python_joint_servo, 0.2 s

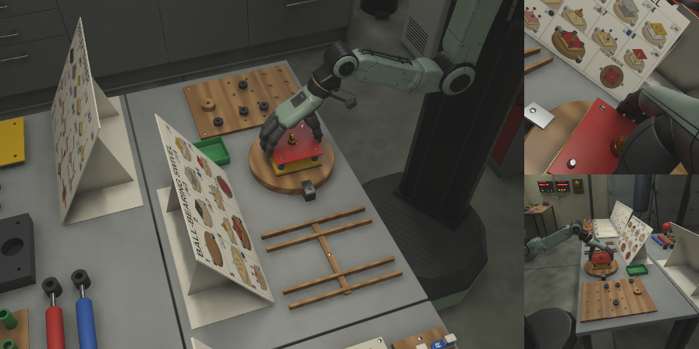R joints 34 -3 117 4 -77 -3, 486 -228 62, 2 2 -100, 87 -49 1, 115, tips 19 -12 146, 28 131 144, 6 129 146, -16 131 143. Torso joints 710. Base. Camera 1275 382 1071, -49 -45 -75, -67 75 -2
arm.servo_j([0.585, -0.057, 2.051, 0.065, -1.341, -0.054])
arm.gripper.move(0.115)
arm.move_thumb(0.019, -0.012, 0.146)
arm.move_index(0.028, 0.131, 0.144)
arm.move_middle(0.006, 0.129, 0.146)
arm.move_ring(-0.016, 0.131, 0.143)
torso.move(0.710)
base.move(0.000, 0.000, 0.000)

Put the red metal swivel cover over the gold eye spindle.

arm.servo_j([0.585, -0.062, 2.039, 0.065, -1.324, -0.056])
arm.gripper.move(0.108)
arm.move_thumb(0.017, 0.016, 0.150)
arm.move_index(0.028, 0.111, 0.149)
arm.move_middle(0.005, 0.122, 0.147)
arm.move_ring(-0.016, 0.123, 0.145)
